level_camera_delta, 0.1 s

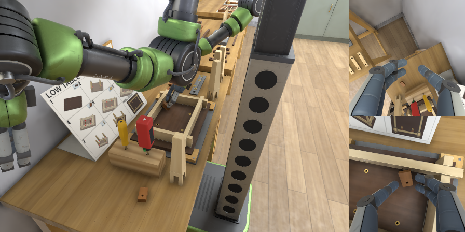R -22 588 863, -45 89 -1, 4 3 100, 34, tips 0 -26 145, 12 25 147, -12 25 146. L -281 297 262, -21 97 -13, -63 -3 78, 24, tips 0 32 145, 12 -8 146, -12 -8 146. Base. Camera 1413, 0 61 79, 100 0 0

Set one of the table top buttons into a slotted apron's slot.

R493514500500500500499t500500500i500500500m500500500 L500500500500500500499t500500500i500499500m500499500 B500500500
